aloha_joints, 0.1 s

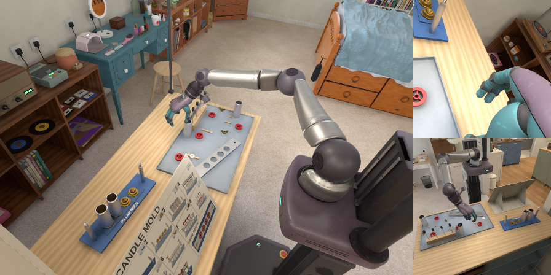R joints 62 85 72 62 -45 53 -58, 640 -235 157, 0 0 -100, 74 67 0, 54, tips 15 12 125, 24 81 125, 7 81 125, -10 40 66, -21 39 59. Torso joints 859. Base. Camera 279 539 891, 20 -69 -70, -93 -35 8
[1.085, 1.485, 1.263, 1.088, -0.792, 0.920, -1.018, 0.56, 0.015, 0.012, 0.125, 0.024, 0.081, 0.125, 0.007, 0.081, 0.125, -0.010, 0.040, 0.066, -0.021, 0.039, 0.059, 0.859, 0.000, 0.000, 0.000]

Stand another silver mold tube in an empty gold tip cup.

[1.078, 1.548, 1.315, 0.866, -0.770, 1.103, -1.231, 0.56, 0.015, 0.012, 0.125, 0.024, 0.081, 0.125, 0.007, 0.082, 0.125, -0.010, 0.040, 0.065, -0.022, 0.039, 0.059, 0.859, 0.000, 0.000, 0.000]
